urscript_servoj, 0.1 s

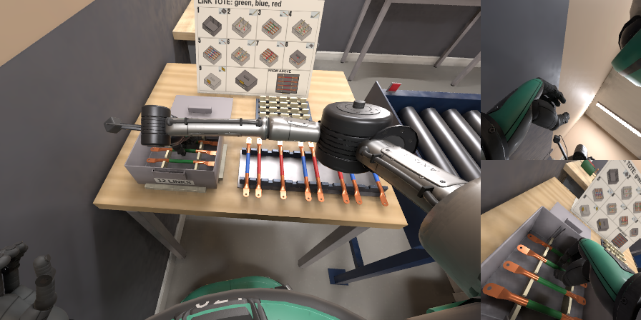R joints 72 7 -87 85 30 -89 94, 508 77 24, 1 1 -100, 97 -26 1, 0, tips 15 36 124, 16 56 125, 6 44 65, -10 40 59, -21 38 54. L joints -56 17 -3 124 24 82 65, 205 245 193, 65 -45 61, -16 -87 -46, 21, tips 15 -29 124, 21 -64 126, 4 -65 125, -12 -65 122, -28 -67 110. Torso joints 280. Base. Head -10 49. Camera 114 -13 482, 58 -11 -81, -17 -99 1
servoj([1.2562, 0.1191, -1.5263, 1.4790, 0.5187, -1.5587, 1.6415]) # right
rq_move(255) # right
set_thumb([0.015, 0.036, 0.124]) # right
set_index([0.016, 0.056, 0.125]) # right
set_middle([0.006, 0.044, 0.065]) # right
set_ring([-0.010, 0.040, 0.059]) # right
set_little([-0.021, 0.038, 0.054]) # right
servoj([-0.9819, 0.2957, -0.0515, 2.1675, 0.4200, 1.4383, 1.1333]) # left
rq_move(200) # left
set_thumb([0.015, -0.029, 0.124]) # left
set_index([0.021, -0.064, 0.126]) # left
set_middle([0.004, -0.065, 0.125]) # left
set_ring([-0.012, -0.065, 0.122]) # left
set_little([-0.028, -0.067, 0.110]) # left
set_torso([0.280])
set_base([0.000, 0.000, 0.0000])
set_head([-0.1683, 0.8500])

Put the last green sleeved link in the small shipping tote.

servoj([1.2520, 0.1178, -1.5279, 1.4743, 0.5142, -1.5539, 1.6421]) # right
set_thumb([0.016, 0.045, 0.121]) # right
set_index([0.017, 0.048, 0.122]) # right
set_ring([-0.010, 0.040, 0.058]) # right
set_little([-0.020, 0.038, 0.054]) # right
